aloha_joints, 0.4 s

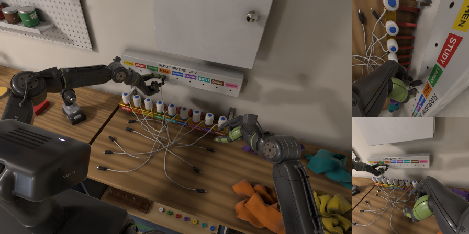R joints 80 85 -54 111 115 -60 42, 437 -280 310, 1 72 -69, 100 0 2, 15, tips 15 26 124, 15 68 126, 6 43 75, -10 40 66, -22 39 60. L joints 112 21 -121 69 123 -28 168, 712 31 245, 71 -71 -5, -2 -9 100, 10, tips 15 -29 124, 15 -65 126, 7 -44 72, -10 -40 65, -22 -39 57. Torso joints 426. Base. Camera -59 -299 875, 66 22 -72, 33 -94 1
[1.963, 0.368, -2.115, 1.196, 2.153, -0.486, 2.932, 0.11, 0.015, -0.029, 0.124, 0.015, -0.065, 0.126, 0.007, -0.044, 0.072, -0.010, -0.040, 0.065, -0.022, -0.039, 0.057, 1.396, 1.483, -0.935, 1.933, 1.999, -1.044, 0.740, 0.16, 0.015, 0.026, 0.124, 0.015, 0.068, 0.126, 0.006, 0.043, 0.075, -0.010, 0.040, 0.066, -0.022, 0.039, 0.060, 0.426, 0.000, 0.000, 0.000]

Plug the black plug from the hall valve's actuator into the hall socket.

[1.968, 0.370, -2.108, 1.204, 2.164, -0.513, 2.940, 0.11, 0.014, -0.030, 0.124, 0.015, -0.065, 0.126, 0.007, -0.044, 0.074, -0.010, -0.040, 0.066, -0.022, -0.039, 0.059, 1.396, 1.483, -0.935, 1.932, 1.998, -1.045, 0.740, 0.16, 0.015, 0.025, 0.124, 0.015, 0.068, 0.125, 0.006, 0.043, 0.074, -0.010, 0.040, 0.066, -0.021, 0.039, 0.060, 0.426, 0.000, 0.000, 0.000]
